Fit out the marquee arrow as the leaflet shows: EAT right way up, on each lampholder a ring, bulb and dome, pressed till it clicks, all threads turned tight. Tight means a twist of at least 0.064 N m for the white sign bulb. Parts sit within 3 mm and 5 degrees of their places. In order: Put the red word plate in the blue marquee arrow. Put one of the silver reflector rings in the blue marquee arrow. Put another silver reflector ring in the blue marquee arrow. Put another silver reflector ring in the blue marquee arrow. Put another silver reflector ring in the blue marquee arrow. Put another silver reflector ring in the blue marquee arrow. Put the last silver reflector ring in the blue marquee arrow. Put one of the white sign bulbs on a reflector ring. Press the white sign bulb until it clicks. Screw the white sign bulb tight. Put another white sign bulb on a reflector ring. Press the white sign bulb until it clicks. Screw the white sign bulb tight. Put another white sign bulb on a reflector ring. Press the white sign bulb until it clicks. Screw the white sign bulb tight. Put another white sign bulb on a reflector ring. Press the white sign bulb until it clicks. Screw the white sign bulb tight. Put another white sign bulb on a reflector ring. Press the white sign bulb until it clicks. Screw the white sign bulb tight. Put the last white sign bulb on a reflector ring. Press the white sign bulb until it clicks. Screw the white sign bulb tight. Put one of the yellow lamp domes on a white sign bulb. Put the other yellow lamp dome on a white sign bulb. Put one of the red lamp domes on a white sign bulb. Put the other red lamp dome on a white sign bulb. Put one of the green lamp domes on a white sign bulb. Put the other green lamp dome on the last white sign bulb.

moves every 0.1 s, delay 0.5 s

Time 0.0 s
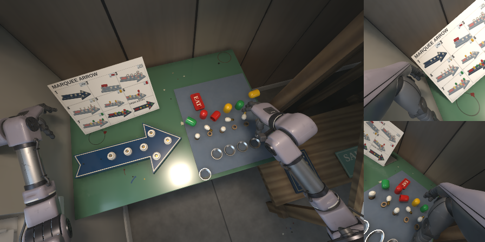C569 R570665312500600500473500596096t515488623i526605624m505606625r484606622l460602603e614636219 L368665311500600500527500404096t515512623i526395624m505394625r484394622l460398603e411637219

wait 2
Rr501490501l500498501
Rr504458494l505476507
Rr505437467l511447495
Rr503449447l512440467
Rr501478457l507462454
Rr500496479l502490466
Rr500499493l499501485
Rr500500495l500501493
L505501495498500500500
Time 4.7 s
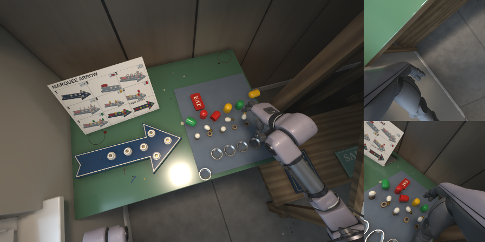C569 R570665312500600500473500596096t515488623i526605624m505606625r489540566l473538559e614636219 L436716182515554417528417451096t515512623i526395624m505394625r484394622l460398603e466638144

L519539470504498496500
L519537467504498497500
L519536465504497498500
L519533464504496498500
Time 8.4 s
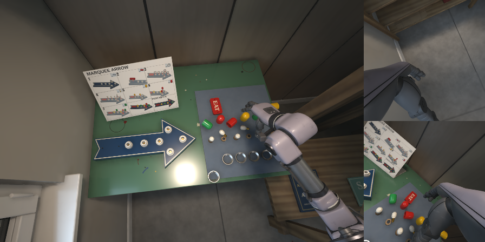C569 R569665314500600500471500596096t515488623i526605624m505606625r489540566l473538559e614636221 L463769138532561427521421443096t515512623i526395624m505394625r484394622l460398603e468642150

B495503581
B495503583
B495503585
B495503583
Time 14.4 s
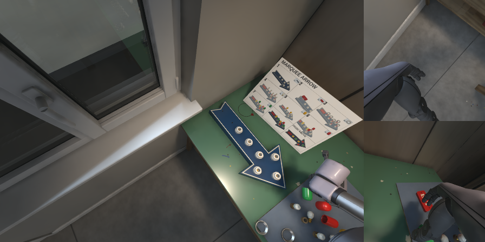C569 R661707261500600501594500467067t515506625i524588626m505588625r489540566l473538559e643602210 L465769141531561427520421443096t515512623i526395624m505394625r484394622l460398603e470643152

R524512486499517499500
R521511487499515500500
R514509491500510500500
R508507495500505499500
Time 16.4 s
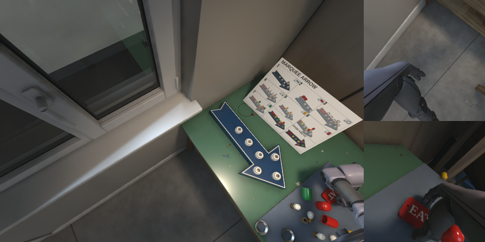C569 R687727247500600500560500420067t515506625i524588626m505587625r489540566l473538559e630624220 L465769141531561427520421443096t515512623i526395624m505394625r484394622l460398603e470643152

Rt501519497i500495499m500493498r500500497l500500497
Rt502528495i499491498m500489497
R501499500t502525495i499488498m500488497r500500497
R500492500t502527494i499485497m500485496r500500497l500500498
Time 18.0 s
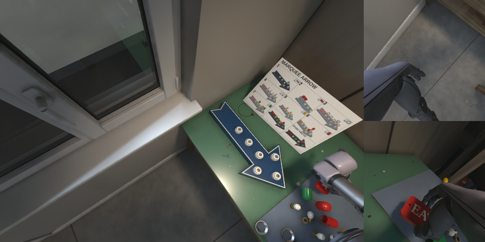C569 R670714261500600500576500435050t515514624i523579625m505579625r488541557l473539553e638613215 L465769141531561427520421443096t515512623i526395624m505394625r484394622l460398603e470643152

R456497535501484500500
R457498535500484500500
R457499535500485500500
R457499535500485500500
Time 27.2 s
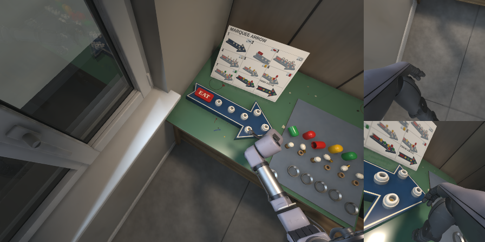C569 R603711307502600500579499562067t515506624i524587625m505587625r489540566l473537559e592644213 L459767142531561427520421443096t515512623i526395624m505394625r484394622l460398603e465640153

R539505464500497501500
R536505467
R530505472500498500500
R519505481
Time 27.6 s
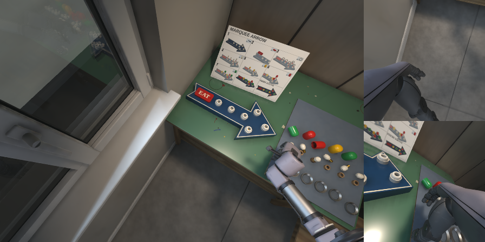C569 R620713292501600500577499564067t515506624i524587625m505587625r489540566l473537559e611631202 L459766142531561427520421443096t515512623i526395624m505394625r484394622l460398603e465640154

R510505490
R504504497
hold
R500501500
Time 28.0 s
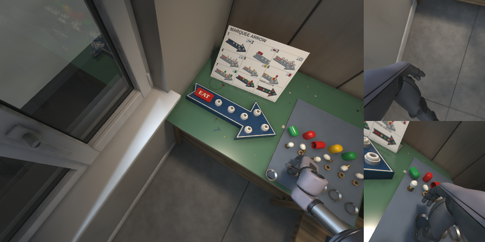C569 R636715277500600500574500567067t515506624i524587625m505587625r489540566l473537559e624616197 L460767142531561427520421443096t515512623i526395624m505394625r484394622l460398603e465640154

hold
R500501500
hold
hold
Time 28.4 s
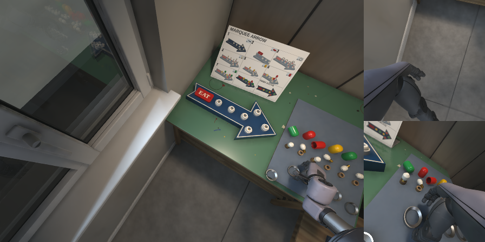C569 R642717272500600500574500568067t515506624i524587625m505587625r489540566l473537559e626612196 L459767142531561427520421443096t515512623i526395624m505394625r484394622l460398603e465640153

hold
R499505501
R498510502
R496515504
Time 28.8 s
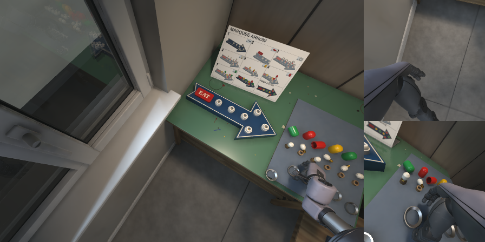C569 R642717272500600500574500568067t515506624i524587625m505587625r489540566l473537559e626613196 L459767142531561427520421443096t515512623i526395624m505394625r484394622l460398603e465640153

R496517504t500502500i500498500m500498500
R497514504t500505500i499495500m500495500
R498508502t500508500i499491500m500491500
R500504501t500510500i499490500m500490500
Rt500511500i499489500m500489500
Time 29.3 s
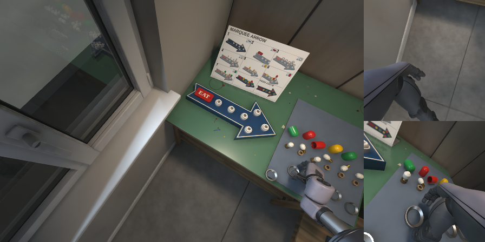C569 R642719272500600500574500567067t515506624i524587625m505587625r489540566l473537559e624615196 L459767142531561427520421443096t515512623i526395624m505394625r484394622l460398603e465640153

Rt500499500i500497500m500499500
Rt501509499i500497499m500496498r500500499l500500499
Rt502520497i500493499m500492497r500500497l500500498
Rt502528495i499489498m500489497l500500497
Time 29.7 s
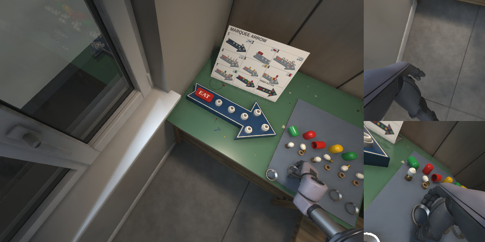C569 R640725274500600500574500568057t515510624i524582625m505582625r489540566l473537559e619622197 L459767142531561427520421442096t515512623i526395624m505394625r484394622l460398603e465640153

R499498500t502526495r500500497
R497491502500499500500t502527495i499486498m500486497r500500497l500500498
R494485506500498500500l500500498
R486483516499495499500t502527494r500500497l500500498
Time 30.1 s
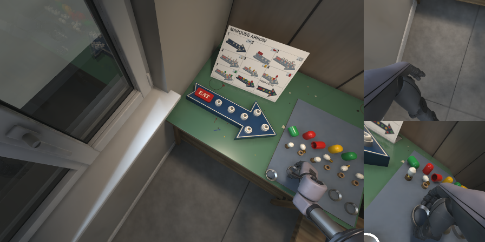C569 R641725273500600500574500568050t515512625i523577625m505578625r489540565l473537559e618622197 L459767142531561427520421443096t515512623i526395624m505394625r484394622l460398603e465640153

R475485526498493498500l500500498
R466488533498491498500r500501497l500501498
R463490536498490497500
R463491536497490497500
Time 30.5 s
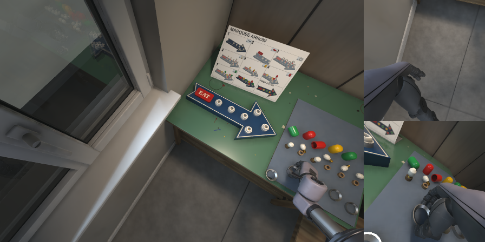C569 R640724274500600500573500568048t515515624i523577625m505578625r489540562l473537556e619621197 L459766142531561427520421443096t515512623i526395624m505394625r484394622l460398603e465640153

R463491536497490497500r500501499l500501498
R462491537498489497500
R462491537498489497500
R463491536498490497500
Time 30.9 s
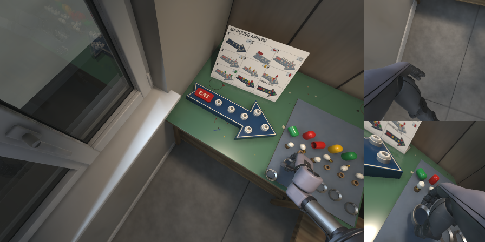C569 R630718283502600498566500575047t515515624i523577625m505578625r488541558l473538553e618623199 L459767142531561427520421443096t515512623i526395624m505394625r484394622l460398603e465640153

R463491536498490497500
R463492536499489496500
R464492535499490496500
R468493530499492497500
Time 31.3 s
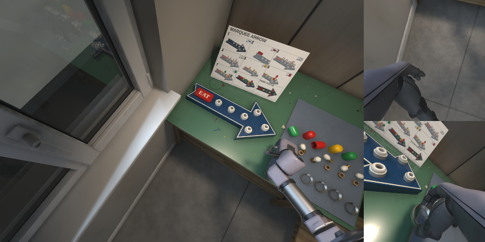C569 R614714299508600495554500584047t515515624i523577625m505578625r488542557l472539551e608634205 L459767142531561427520421442096t515512623i526395624m505394625r484394622l460398603e465640153

R474496525499493498500
R483499517499495499500
R492502508
R498503502501499500500
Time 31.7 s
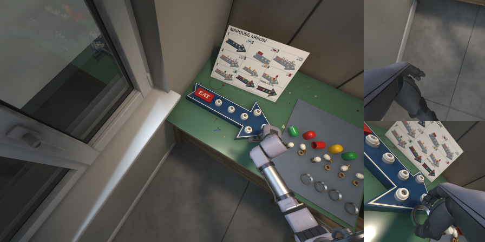C569 R598710315514599494540500592047t515515624i523577625m505578625r488542556l472539551e592644216 L459767142531561427520421442096t515512623i526395624m505394625r484394622l460398603e465640153

R500503500
R500502499500500500500
hold
hold
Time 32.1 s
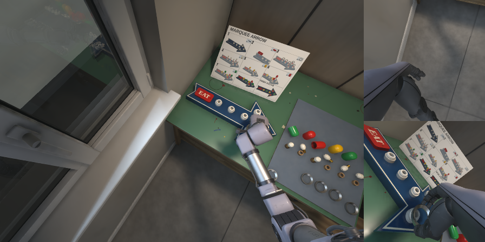C569 R587708325518598494530501595047t515515624i523577625m505578625r488542556l472539551e581648225 L459767142530561427520421442096t515512623i526395624m505394625r484394622l460398603e465640153

R500503501
R499506501
R498508501500500499500
R498509501
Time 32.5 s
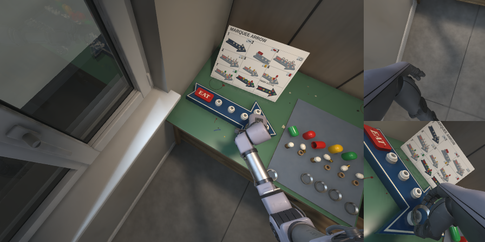C569 R587709326518598494530500595047t515515624i523577625m505578625r488542556l472539551e580649225 L459767142531561427520421443096t515512623i526395624m505394625r484394622l460398603e465640153

R499508501
R500506501
R502504500
R503502499501500501500
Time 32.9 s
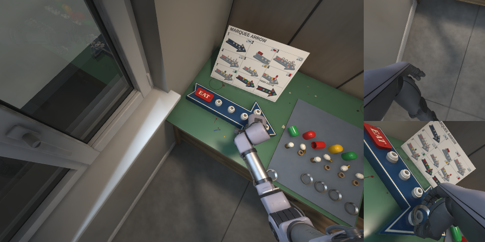C569 R586711326518598494530500595047t515515624i523577625m505578625r488542556l472539551e579649226 L459767142531561427520421443096t515512623i526395624m505394625r484394622l460398603e465640153

R505502498503500508500
R505502498504500514500
R504503499504500513500
R502505499503500508500t501520496i499490498m500489497r500501499l500501500
